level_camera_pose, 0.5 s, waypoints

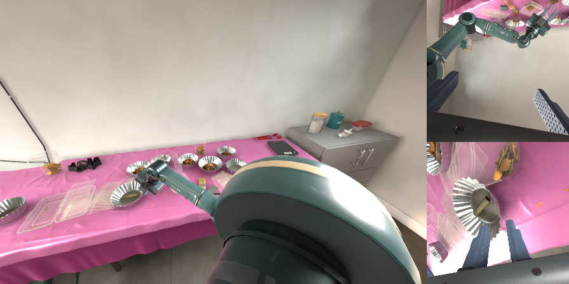R -329 532 476, -54 81 23, 77 58 -26, 25. L -322 210 -2, 49 27 83, -84 -11 54, 110. Camera 634, 0 49 87, 100 0 0
R418633369446581523577558474025 L419552250549527583416489554110

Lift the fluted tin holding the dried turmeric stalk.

R405651373447582523576558471025
